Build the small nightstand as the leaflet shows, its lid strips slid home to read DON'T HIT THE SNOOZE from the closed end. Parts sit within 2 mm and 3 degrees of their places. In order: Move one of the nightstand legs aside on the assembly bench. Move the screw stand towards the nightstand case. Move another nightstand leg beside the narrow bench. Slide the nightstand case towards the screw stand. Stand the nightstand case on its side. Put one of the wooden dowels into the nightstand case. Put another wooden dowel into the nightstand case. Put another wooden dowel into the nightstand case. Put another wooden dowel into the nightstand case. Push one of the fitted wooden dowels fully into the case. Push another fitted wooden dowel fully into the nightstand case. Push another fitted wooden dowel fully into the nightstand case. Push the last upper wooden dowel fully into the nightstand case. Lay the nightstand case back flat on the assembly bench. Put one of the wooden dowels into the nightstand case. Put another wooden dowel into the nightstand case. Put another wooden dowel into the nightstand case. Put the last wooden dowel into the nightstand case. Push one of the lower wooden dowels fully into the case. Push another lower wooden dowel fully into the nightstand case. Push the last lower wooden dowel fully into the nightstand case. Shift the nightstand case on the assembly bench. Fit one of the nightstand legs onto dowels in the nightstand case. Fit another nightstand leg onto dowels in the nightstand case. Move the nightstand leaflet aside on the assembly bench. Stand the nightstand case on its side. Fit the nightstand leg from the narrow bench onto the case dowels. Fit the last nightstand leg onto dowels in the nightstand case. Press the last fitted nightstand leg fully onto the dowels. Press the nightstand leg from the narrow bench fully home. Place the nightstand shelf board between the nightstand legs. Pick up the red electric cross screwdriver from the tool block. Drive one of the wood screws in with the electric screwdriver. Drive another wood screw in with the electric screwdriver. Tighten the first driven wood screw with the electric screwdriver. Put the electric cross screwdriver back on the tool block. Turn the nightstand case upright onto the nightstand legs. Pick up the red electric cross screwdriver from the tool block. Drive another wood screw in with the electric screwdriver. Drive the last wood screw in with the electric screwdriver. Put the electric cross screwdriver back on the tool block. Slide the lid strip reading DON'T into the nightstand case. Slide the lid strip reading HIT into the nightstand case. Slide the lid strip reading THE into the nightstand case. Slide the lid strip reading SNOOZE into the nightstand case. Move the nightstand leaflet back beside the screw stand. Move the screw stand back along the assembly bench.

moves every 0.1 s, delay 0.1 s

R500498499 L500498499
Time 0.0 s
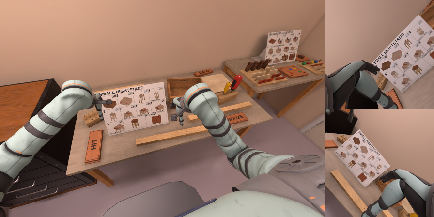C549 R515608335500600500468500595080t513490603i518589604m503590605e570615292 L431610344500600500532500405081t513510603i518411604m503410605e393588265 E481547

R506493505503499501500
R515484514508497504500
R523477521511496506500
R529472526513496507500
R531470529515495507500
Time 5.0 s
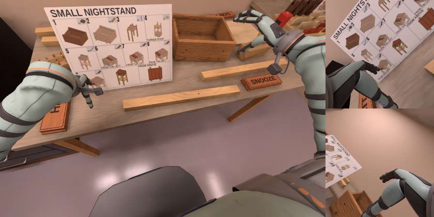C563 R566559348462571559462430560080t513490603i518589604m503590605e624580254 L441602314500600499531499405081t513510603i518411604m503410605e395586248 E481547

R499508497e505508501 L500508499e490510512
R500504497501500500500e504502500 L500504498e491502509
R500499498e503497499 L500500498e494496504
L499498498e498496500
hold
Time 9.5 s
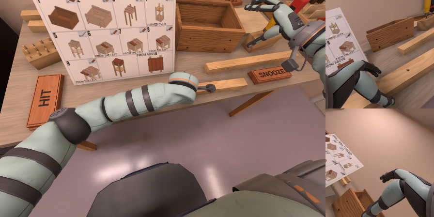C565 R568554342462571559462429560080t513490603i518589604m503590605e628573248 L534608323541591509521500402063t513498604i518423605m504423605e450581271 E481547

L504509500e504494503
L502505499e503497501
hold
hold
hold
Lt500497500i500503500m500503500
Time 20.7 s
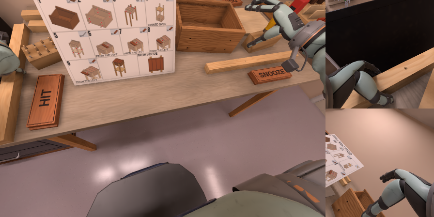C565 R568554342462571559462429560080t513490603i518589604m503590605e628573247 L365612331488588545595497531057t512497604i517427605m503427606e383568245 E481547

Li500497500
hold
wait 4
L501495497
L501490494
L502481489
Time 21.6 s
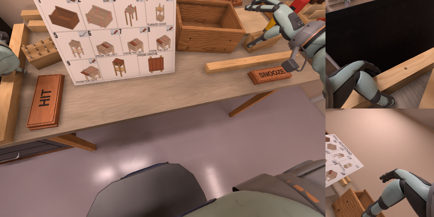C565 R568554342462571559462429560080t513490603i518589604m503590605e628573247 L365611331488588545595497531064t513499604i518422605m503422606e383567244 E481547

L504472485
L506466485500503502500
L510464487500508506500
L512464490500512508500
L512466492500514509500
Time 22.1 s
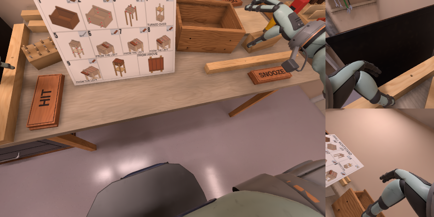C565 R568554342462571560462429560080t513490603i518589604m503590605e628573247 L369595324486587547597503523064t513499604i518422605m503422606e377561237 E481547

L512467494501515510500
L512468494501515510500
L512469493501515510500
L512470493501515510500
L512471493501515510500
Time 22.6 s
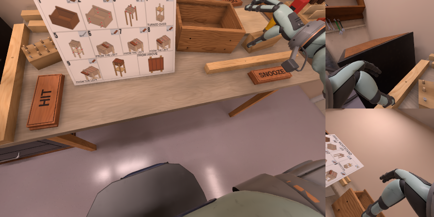C565 R568554342462571560462429560080t513490603i518589604m503590605e628573248 L375578321484584552598522496064t513499604i518422605m503422606e372553229 E481547

L512472494500515509500
L512473494500514509500
L513473493501514510500
L513474493501515510500
L512475493501515510500
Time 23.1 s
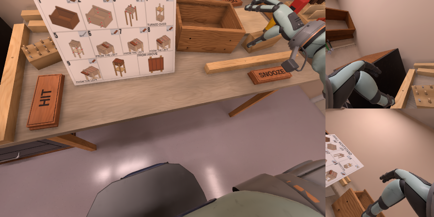C565 R568554343462571559462429560080t513490603i518589604m503590605e628573248 L382564318483581557588538473064t513499604i518422605m503422606e370547224 E481547

L511476493501515510500
L511477493501515509500e498482483
L512478494501515509500e499481484
L512478494501515510500
L512479493501515510500
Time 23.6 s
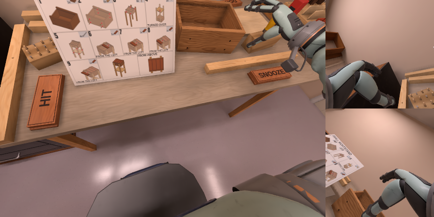C565 R568554343462571560462429560080t513490603i518589604m503590605e628573248 L388552316485577563569553451064t513499604i518422605m503422606e369538215 E481547

L512480493501515509500
L512482493501515509500
L511482493501515510500
L511482493501515510500
L512483494501515509500
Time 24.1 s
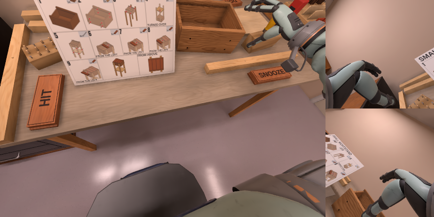C565 R568554343462571560462429560080t513490603i518589604m503590605e628573248 L395542313489573567541565436064t513499604i518422605m503422606e369529204 E481547

L512484494501515509500
L511485493501515509500
L510487494501513508500
L508490495500511507500
L505494497500507504500
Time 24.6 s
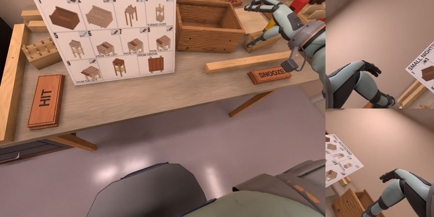C565 R568554343462571560462429560080t513490603i518589604m503590605e628573248 L401534310495571570510570430064t513499604i518422605m503422606e372521196 E481547

L502497498
hold
hold
hold
B500504499
B501511497
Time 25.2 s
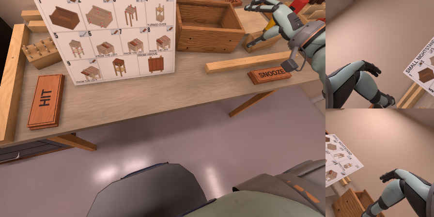C565 R568554343462571559462429560080t513490603i518589604m503590605e628573248 L403533309497571571503571429064t513499604i518422605m503422606e372520194 E481547

B502518494
B502525492
B503532491
B504539489
B504545487
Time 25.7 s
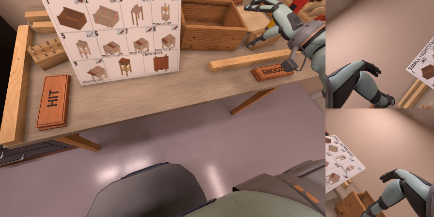C565 R568554343462571559462429560080t513490603i518589604m503590605e625573247 L403533309497571571503571429064t513499604i518422605m503422606e370520195 E481547

B504550485
B505555484
B506559483
B506563481
B506566480
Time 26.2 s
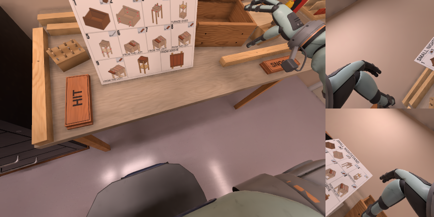C565 R568554343462571560462429560080t513490603i518589604m503590605e628573248 L403533309497571571503571429064t513499604i518422605m503422606e372520195 E481547

B507568480
B507569480
B507571479
B507571479
B507570479
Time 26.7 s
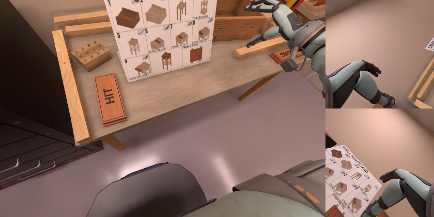C565 R568554343462571559462429560080t513490603i518589604m503590605e628573248 L403533309497571571503571429064t513499604i518422605m503422606e372520195 E481547

B507569480
B506567480
B506563481
B506560482
B506556484
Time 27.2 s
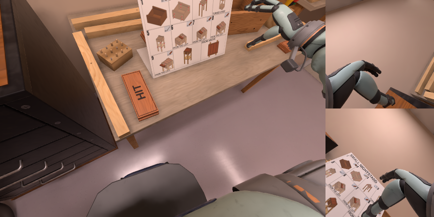C565 R568554343462571560462429560080t513490603i518589604m503590605e629573248 L403533309497571571504571429064t513499604i518422605m503422606e373520195 E481547

B505551485
B504545487
B503540488
L503497499 B503534490
B503527492
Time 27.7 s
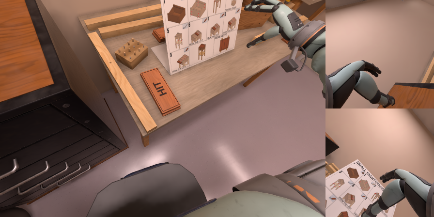C565 R568554343462571560462429560080t513490603i518589604m503590605e629573248 L403533309497571571504571429064t513499604i518422605m503422606e373520195 E481547

B502520494
B501513496
B500506498
hold
hold
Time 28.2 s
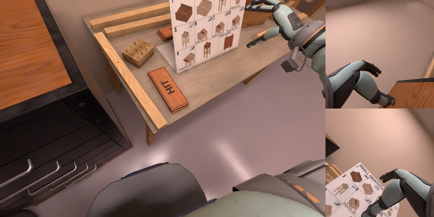C565 R569554343462571560462429560080t513490603i518589604m503590605e629573248 L403533309497571571504571429064t513499604i518422605m503422606e373520195 E481547

hold
hold
hold
hold
hold
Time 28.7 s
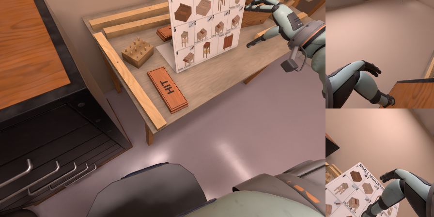C565 R568554343462571559462429560080t513490603i518589604m503590605e628573248 L403533309497571571503571429064t513499604i518422605m503422606e373520195 E481547

hold
Rt500498500i500503499m500501500
Rt500492496i500509495m500506497
Rt498486492i500516490m500513492
Rt500483488i500516488m500514490
Rt499487490i500514489m500515489
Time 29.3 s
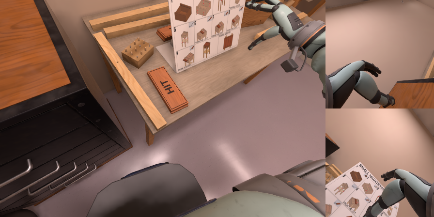C565 R568554343462571560462429560080t512479598i518599600m503598600e628573248 L403533309497571571503571429064t513499604i518422605m503422606e373520195 E481547

Ri500508492
Ri500504496
Rt501499498
R499499498t502501500i500497502m500498501
R490504494498498498500t501504504i500494505m500494505
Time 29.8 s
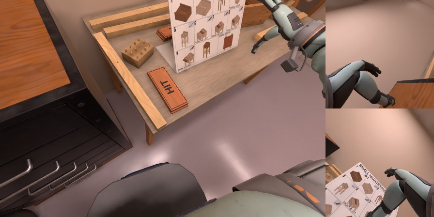C565 R568554343462571560462429560080t512469589i518610590m503611591e628573248 L403533309497571571503571429064t513499604i518422605m503422606e373520195 E481547

R477512488495496494500m500495504
R466518487492494492500t500504504i500495504m500495504
R459521488490493491500
R455522492490493490500t500502501
R453522497491493490500t500502501e494470542
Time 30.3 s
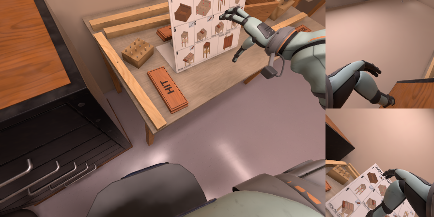C565 R552564337467582546448443564080t513474594i518603596m503604597e629567253 L403533309497571571503571429064t513499604i518422605m503422606e373520195 E481547

R453521503491493491500i500497502m500498501e488467549
R454520508491493492500t500499499i500499500m500499500e481468553
R456520512491493492500t500499500i500500499e471486555
R456518516491494492500t500501501e463511554
R455516519492494492500i500501500
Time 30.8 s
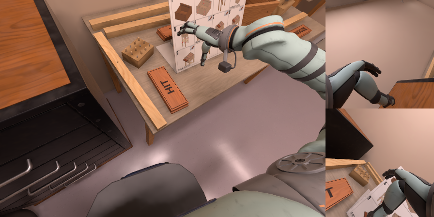C565 R528577341477593528432465564080t513475595i518601596m503602597e621553279 L403533309497571571503571429064t513499604i518422605m503422606e373520194 E481547

R454517521493494492500i500501500
R455516523493494493500
R455515525493494494500
R456515526494494494500
R457514527494494494500
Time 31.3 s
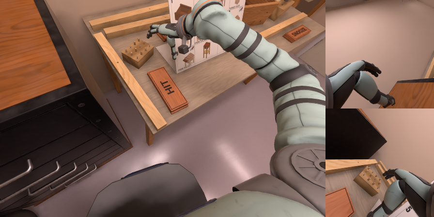C565 R502588355490599510421486560080t513477596i518602596m503602597e589564306 L403533309497571571503571429064t513499604i518422605m503422606e373520194 E481547

R458513529495495494500
R459513530495496495500
R465511526496496496500
R473508520497497497500
R484504511499498498500
